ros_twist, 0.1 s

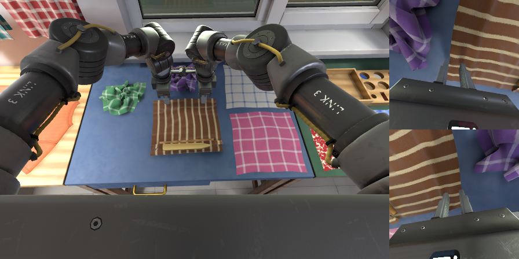R 619 -38 816, 0 1 -100, 100 5 0, 24. L 618 117 812, 0 0 -100, -100 -4 0, 26. Base. Head 0 62. Camera 115 0 1472, 47 0 -88, 0 -100 0

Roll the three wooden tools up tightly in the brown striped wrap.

right_twist: {linear: {x: 0.013, y: 0.002, z: -0.012}, angular: {x: 0.00, y: 0.00, z: 0.00}}
right_gripper: {position: 0.024}
left_twist: {linear: {x: -0.003, y: 0.000, z: -0.007}, angular: {x: 0.00, y: 0.00, z: 0.00}}
left_gripper: {position: 0.026}
cmd_vel: {linear: {x: 0.000, y: 0.000}, angular: {z: 0.00}}
head: {pan: 0.00, tilt: 0.00}
